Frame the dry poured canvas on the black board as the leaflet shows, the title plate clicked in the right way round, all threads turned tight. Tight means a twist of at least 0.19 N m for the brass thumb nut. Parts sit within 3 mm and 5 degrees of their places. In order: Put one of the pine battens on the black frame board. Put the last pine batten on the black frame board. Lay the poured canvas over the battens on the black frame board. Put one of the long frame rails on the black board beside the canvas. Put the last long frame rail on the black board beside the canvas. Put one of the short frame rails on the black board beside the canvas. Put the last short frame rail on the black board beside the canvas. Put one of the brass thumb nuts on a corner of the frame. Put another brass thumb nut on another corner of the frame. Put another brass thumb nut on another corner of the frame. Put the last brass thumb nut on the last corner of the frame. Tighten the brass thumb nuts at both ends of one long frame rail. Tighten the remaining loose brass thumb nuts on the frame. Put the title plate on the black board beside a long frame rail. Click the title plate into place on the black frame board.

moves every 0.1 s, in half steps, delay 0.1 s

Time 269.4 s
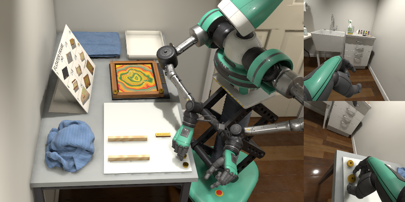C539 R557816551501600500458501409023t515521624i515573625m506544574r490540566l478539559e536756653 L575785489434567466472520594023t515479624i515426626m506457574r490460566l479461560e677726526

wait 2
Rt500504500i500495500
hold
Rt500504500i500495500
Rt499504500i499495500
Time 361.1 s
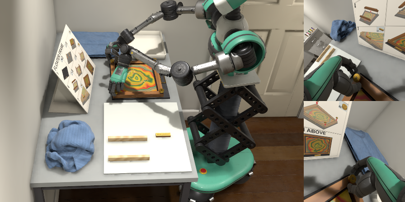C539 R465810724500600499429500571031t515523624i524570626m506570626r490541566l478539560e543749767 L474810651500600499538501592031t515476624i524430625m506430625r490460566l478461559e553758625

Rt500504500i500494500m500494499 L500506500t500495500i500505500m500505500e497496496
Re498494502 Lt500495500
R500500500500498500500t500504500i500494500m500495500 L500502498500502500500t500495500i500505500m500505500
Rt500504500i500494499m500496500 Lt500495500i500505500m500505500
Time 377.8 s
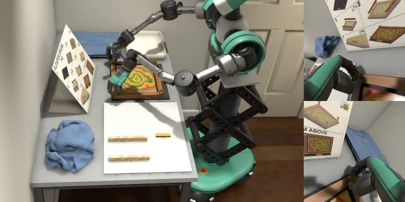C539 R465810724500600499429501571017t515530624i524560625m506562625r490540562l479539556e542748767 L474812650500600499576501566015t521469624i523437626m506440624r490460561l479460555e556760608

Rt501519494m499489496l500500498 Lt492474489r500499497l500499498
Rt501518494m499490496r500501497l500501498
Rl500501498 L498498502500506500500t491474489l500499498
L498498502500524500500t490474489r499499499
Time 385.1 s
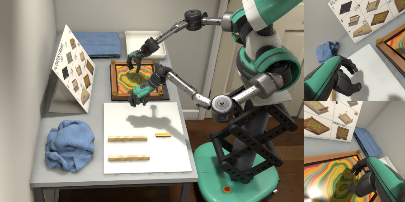C539 R497801691500600500429501571031t515523625i524569625m506570625r490540566l478539559e574745735 L505802617500600499599500517032t515477625i523430626m507430625r490460566l479461559e591756562

hold
hold
hold
R508500513500486500500t500498500i500502500m500502500 L515500522500494500500t500501500i500498500m500499500
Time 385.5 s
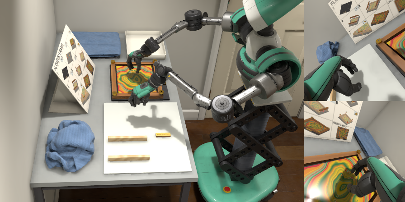C539 R497801691500600500429500571031t515523625i524569625m506570625r490540566l478539559e574745735 L506802617500600499599500517032t515477625i523430626m507430625r490460566l479461559e591756561

R518500524500470500500i500503500 L533500544500490500500t500502500m500498500
R522500529500464500500m500502500 L545500560500484500500
R522500527500464500500 L551502569500480500500
R520500523500466500500 L553504571500478500500
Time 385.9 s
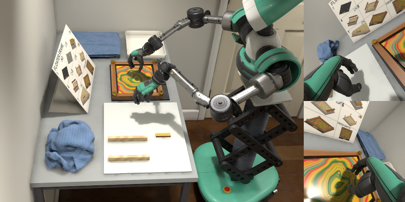C539 R500801695500600500418500557035t515522625i524572625m506572625r490540566l478539559e579745744 L511802625500600499597500524035t515478625i523428626m507428625r490460566l479461559e590758565

R517500522498466500500 L553502571500476500500
R517500522498464500500 L553502573500476498500e487508561
R518500524500464500500 L553502573500478498500
R516500524500466500500 L548500566500480500500
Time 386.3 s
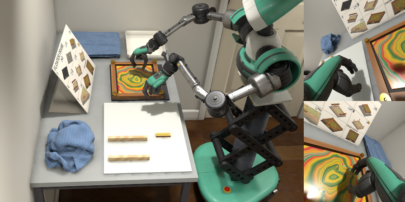C539 R504801700500600500406500533036t515522625i524572625m506572625r490540566l478539559e586743754 L523803641500600500591500540035t515478625i523428626m507428625r490460566l479461559e587761577

R515500520500466500500 L543502556500484500500
R515498520500466500500 L533500544500488500500
R515500520498466500500 L525502535500490498500
R515500520498466500500 L515502520
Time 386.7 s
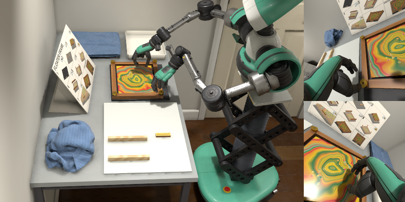C539 R507801704500600500401500511036t515522625i524572625m506572625r490540566l478539559e594741761 L531803653499600500586501551035t515479625i523428626m507428625r490460566l479461559e587763588

R517500520500464500500
R515500520500464500500
R515500520500466498500 L500498498
R515500520500466498500
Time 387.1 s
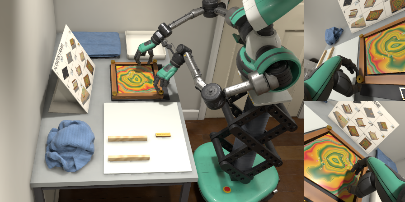C539 R510801708500600500401500484036t515522625i524572625m506572625r490540566l478539559e601739766 L534803657500600500584500554035t515479625i523428626m507428625r490460566l479461559e587764591

R515500520500464500500
R515500522500464500500
R515500520500466500500
R515500520500466500500
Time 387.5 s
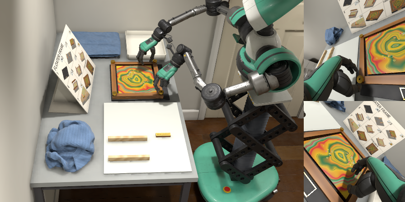C539 R514802713501600500410500456036t515522625i524572625m506572625r490540566l478539559e605737769 L534803656500600500584500554035t515479625i523428626m507428625r490460566l479461559e587764591

R515500520500464500500
R515500522500464500500
R515500522500464500500
R515500520500464500500
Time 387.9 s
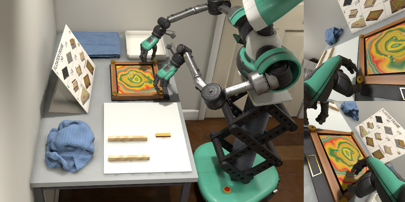C539 R516802717500600500423500436036t515522625i524572625m506572625r490540566l478539559e608737770 L533803656500600500584500554035t515479625i523428626m507428625r490460566l479461559e587763591

R517500520500466500500
R517502522500466500500
R518500524500464500500e500496500
R518500524500464500500e496496499
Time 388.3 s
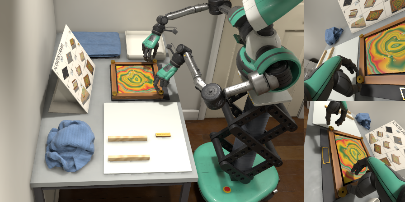C539 R520802722500600500442500419036t515522625i524572625m506572625r490540566l478539559e609737770 L533803656500600500584500554035t515479625i523428626m507428625r490460566l479461559e587763591

R518500524500464500500
R520502525500464498500
R520500525500468498500
R512498514500480500500
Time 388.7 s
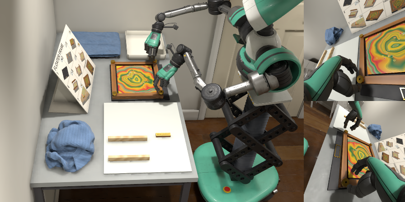C539 R524802728500600500469500405036t515522625i524572625m506572625r490540566l478539559e608737770 L533803656500600500584500554035t515479625i523428626m507428625r490460566l479461559e587764591

hold
R502500500
hold
hold
hold
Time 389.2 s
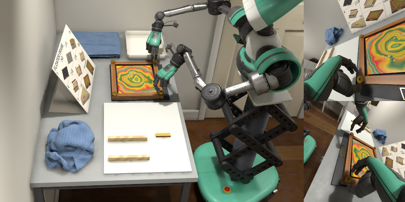C539 R526802730500600500478500403036t515522625i524572625m506572625r490540566l478539559e608737770 L533803656500600500584500554035t515479625i523428626m507428625r490460566l479461559e587764591

R499504496 L502504500
R499510492 L502510498
R501516494 L502516498
R502518498 L500518500
R500518502 L500518500
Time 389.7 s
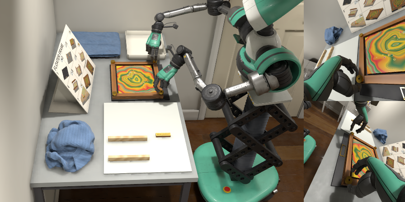C539 R526804729500600500478500403036t515522625i524572625m506572625r490540566l478539559e607738769 L534805656500600500584500554035t515479625i523428626m507428625r490460566l479461559e587764591

R500516502 L500518502
R500518500 L502518500
R500518500 L502516500
R500510500 L500510500
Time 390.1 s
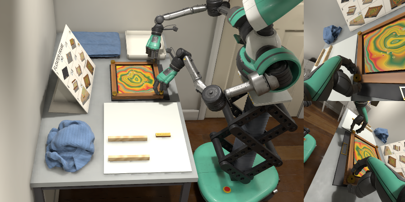C539 R526808729500600500478500403036t515522625i524572625m506572625r490540566l478539559e607739769 L534809656500600500584500554035t515479625i523428626m507428625r490460566l479461559e588766591

hold
hold
hold
R500498498500498500500t500507500i500496500m500495500 L500498498t500493500i500506500m500505500
L500498498500498500500
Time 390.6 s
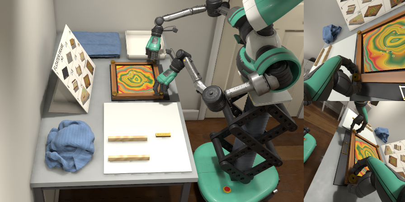C539 R526810729500600500478500403036t515522625i524572625m506572625r490540566l478539559e606739769 L534810656500600500584500554035t515478625i523428626m507428625r490460566l479461559e588767591

Rt500506500i500496500m500495500 Lt500493500i500506500m500505500e496494499
Rt500505500i500496500m500495500 Lt500494500i500506500m500505500
R502498500500502500500t500500499i500496500m500495500 L500500500500504500500t500495500i500506500m500505500
R502498500500510500500i500496500m500495500 L500500500500512500500t500500499i500506500m500505500
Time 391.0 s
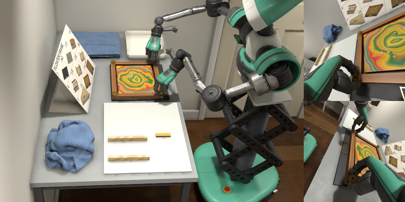C539 R526810729500600500478500402024t515528625i524567625m506566625r490540566l478539559e606739769 L534810656500600500584500554021t515471625i524435626m507434625r490460566l479461559e588766591

R500500500500542500500i500496500m500499500 L502500500500542500500t501495498i500502499m500502499
R500500500502574500500i500496500 L502500500500574500500t501488497i499503498m500503498r500499498l500500498
R502498500502582500500i499500500m500499499 L504498499500582502500t501483495i499505497m499505497r500500497e505482422
R504498499500578500500t501505499i499498499m500496499r500500499 L502498500500578502500i499506498m499506498r500500497l501500497
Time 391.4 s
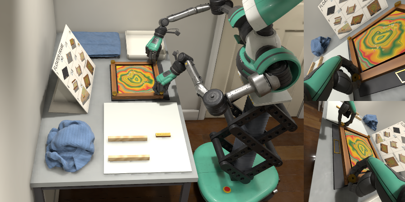C539 R526810729501600500444501417022t515527624i524563626m506564626r490540566l478539559e612737771 L534811656500600499598500519018t516469624i524438625m507436625r490460565l479461558e588765583

R502498500500574500500t501511498i499496499m500493498r500500497l501500498 L500498498500574500500t499486496i499507498m500507497r500500497
R500500500500570500500t501513497i499494498m499491497 L500496498500570500500t499487496r500500497l501499497
R500500500500568500500r500500497l501501497 L498498498502566502500r500500497e506478455
R502500500500568500500t501512497i499494498m499490496r500500497 L498498500502568502500
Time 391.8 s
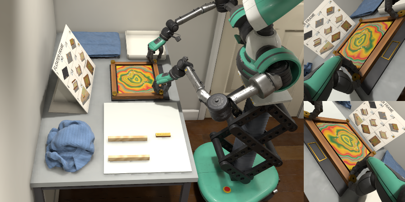C539 R526810729501600500409501458018t515530624i523562625m506563626r490540564l479539557e619733774 L534811656500600499594500465017t516468624i524438625m506435625r490460561l479460555e590761570

R502500500500572500500r500500497l500500498 L500498500500572500500t499486496r500499497l500500498
R500500500500576500500m500490496r500500497l500500498 L500498498500576500500
R500500500502580500500r500500497l500500498 L500498498500580500500
R500500500502584500500 L498498500502584500500r500499498l500499498e487476506
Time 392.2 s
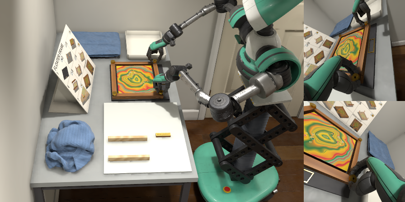C539 R526810729501600499400501504018t515530624i523562625m506563626r490540560l479540555e618734774 L534811656499600499568499426017t516469624i524438625m507436625r490459558l479460553e590756564

R500500500502588500500r500501497l500501498e444522478 L498498500502586500500
R500500500502590500500 L498498500502588500500
R502500500502592498500 L498498500500590500500t499486496r499499499l500499499
R502500500502588498500t500510497i500496499m500492497r500501499l500501499 L498496500500588500500t499489497i499505499m500505499l500499500
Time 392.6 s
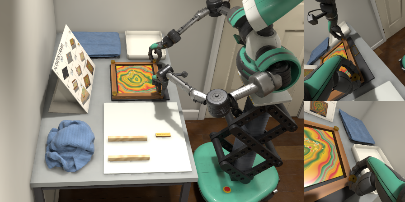C539 R526810729500600499422500563018t515530624i523562625m506563626r490541557l478541552e607739769 L534811655499600499510499401017t516469624i524438625m507436625r490458556l478459551e587754568

R502500498502560498500t500504499i500498500m500497499r499500500l501500500 L498496502502560498500t499496499i500502500m500502500r500499500
R502500498500526498500t500499500i500501500m500501500r500500501l500500501 L500498502502526498500t500501500i500500499m500500499r501501501l500501500
R504500497500508498500m500501500l500499501 L500498502500508500500t499501500i500499500m500499500
Rt501498500i500502500m500501500 Lt499501500i500498500m500498500
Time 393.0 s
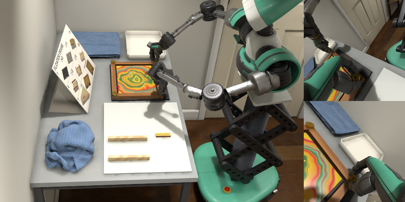C539 R525810729500600499457500590020t515529624i523563625m506565626r490541557l478541552e598744763 L534811655500600500467500406019t517471625i524437625m507435625r490458557l478459551e584754579

Rt500497500i499502500m500501500 Lt499501500i500497500m500497500
Rt500495500i499504500m500504499r500499501l500500501 Lt499505500i500495500m500494500r500500501l501500501
Ri500505500m500505499r500498503l500500502 Lt498505499i500495500m500496500r500501502
Ri501504500m500503499r500498503 Lm500498500r499501506l501501505
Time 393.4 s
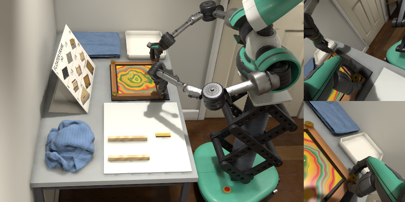C539 R526810729500600500458500591026t515526624i523566625m506568626r491541558l478541553e598744763 L534811656499600500466499406025t516473625i524434625m507432625r491459557l478459551e584754579

Rr500500505l501498503 Lt499501500r499501504l500501504
R500500500500482500500m500499500l501498503 L500500500500482500500r500500503
R498500502500444500500r500501503l501499503 L500500498500444500500r500500502l500501504e514498445
R501498504500418500500r500500502 L502500498500418500500r500500502
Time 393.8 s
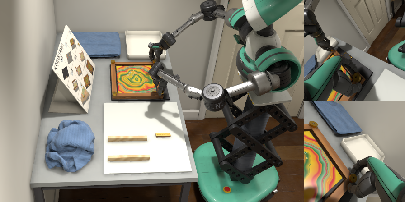C539 R525810729501600500448501585031t515524624i524570625m506570625r491540564l479539557e599743764 L533811656500600499477499403031t515477625i524431625m507430625r490460562l478460556e584754578

R502496502498412500500l500500502 L504498499500412500500r500500502
R502498502498414500500r499500502 L504498501502414500500r500500502e517496453
R500498502498412500500 L502498502502412500500r500500502e522526471
R500498500498412500500 L500500502502412500500l500500501e523544491
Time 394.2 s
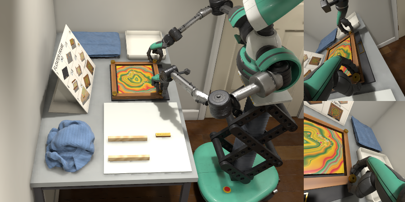C539 R526810729501600500410501544031t515524624i524570625m506570625r490540565l479539559e611738771 L534811655499600499533499406031t515476625i524431625m507430625r490460565l478461559e588753565

R500498500498416502500 L498500500500416500500
R502498500498422502500 L500498500500420500500
R502500502498426500500 L500500502500424500500
R498498502498430500500 L500500500500430500500
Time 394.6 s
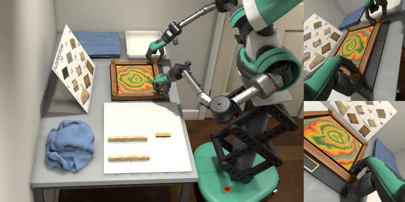C539 R526810729502600500403502476031t515524624i524570625m506570625r490540566l479539559e619734774 L534811656500600500586500448031t515476625i524431625m507430625r490460566l478461560e591760565

R496498503498434502500 L500500500498432500500
R498498502498432502500 L500500500498428498500
R500498500498426500500 L500500500498426498500e484504559
R500498498498420500500t500503501i500496500m500495500 L500502500498422498500t500494500i500504500m500504500
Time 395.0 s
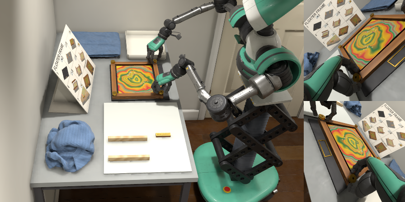C539 R526810729501600500423501436031t515524624i524570625m506570625r490540566l479539559e617734773 L534810656499600500600501492031t515476625i524431625m507430625r490460566l478461560e591766574

R500498498498414500500i500495500e446518478 L498500498498414498500i500505500e490506580
R500500498500424500500t500504500i500495500m500495500 L500502500500422498500t500494500i500505500m500504500
R500498498500458502500t500505500i500495500m500495500 L502500500498458500500t500499499i500505500m500505500
R502500500500504500500t500505500i500495500m500495500 L502500498498504498500i500505500
